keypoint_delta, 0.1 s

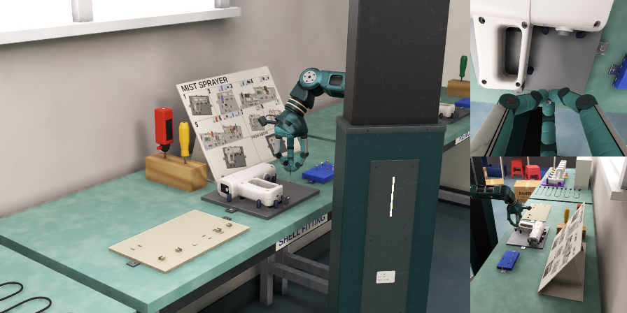R 157 573 1715, 2 100 0, 89 -2 46, 0, tips 0 -8 152, 7 4 152, -7 4 152. Base. Camera 674, 0 30 95, 100 0 0

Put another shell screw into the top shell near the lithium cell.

R466496453494499498494500498t500503498i495497497m506497497 B500500500
